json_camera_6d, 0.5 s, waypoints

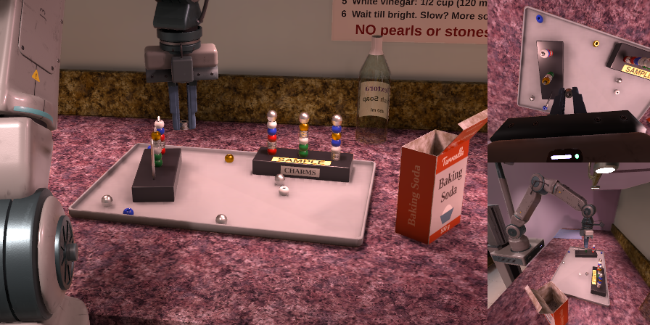R -97 -67 1139, 1 92 39, 99 -6 11, 14. Base. Camera 494, -1 -92 -39
{"arm": {"position": [-0.097, -0.067, 1.139], "rotation": [-0.127, -0.383, 0.915, 0.992, -0.062, 0.112], "gripper": 0.014}, "base": [0.000, 0.000, 0.000]}

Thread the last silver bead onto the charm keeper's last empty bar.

{"arm": {"position": [-0.145, -0.071, 1.094], "rotation": [0.070, -0.386, 0.920, 0.997, 0.016, -0.069], "gripper": 0.010}, "base": [0.000, 0.000, 0.000]}
